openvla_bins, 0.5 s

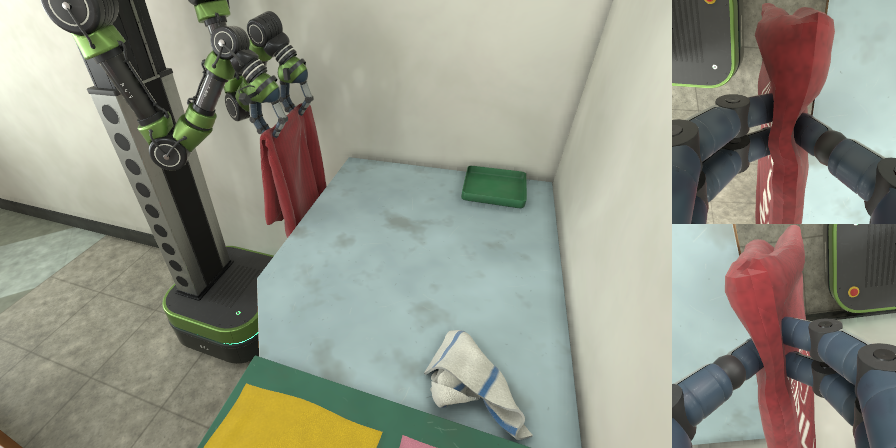R -180 -251 1028, 6 80 60, -92 -20 35, 4, tips 0 -16 144, 12 4 145, -12 5 146. L -117 -345 1146, 6 80 60, 92 19 -35, 2, tips 0 11 143, 12 -8 144, -12 -8 145. Base. Camera 676, -6 -80 -60

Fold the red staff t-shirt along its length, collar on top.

130 156 149 128 128 128 0 128 128 128 128 128 128 128 128 128 130 156 149 128 128 128 0 128 128 128 128 128 128 128 128 128 128 128 128
